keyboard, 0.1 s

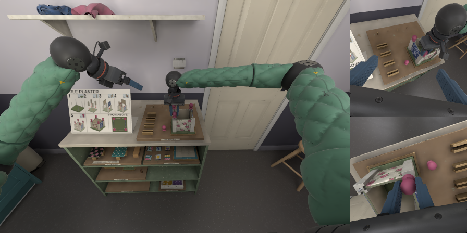R -3 440 601, 0 100 0, -100 0 5, 26. L -193 212 499, 42 66 62, 84 -2 -54, 110. Base. Camera 623, 0 61 79, 100 0 0

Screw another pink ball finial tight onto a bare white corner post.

R> f1 x26
